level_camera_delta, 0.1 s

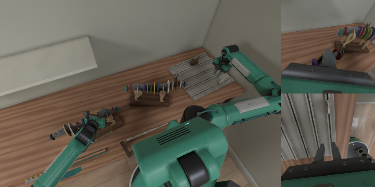R 515 822 695, -1 100 -2, 52 -1 -86, 22. L -254 781 400, 22 41 88, 97 -1 -23, 0. Base. Camera 994, -3 83 55, 100 4 0

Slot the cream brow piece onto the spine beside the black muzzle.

R545527516501504499500 L501504501499500500501 B500500500
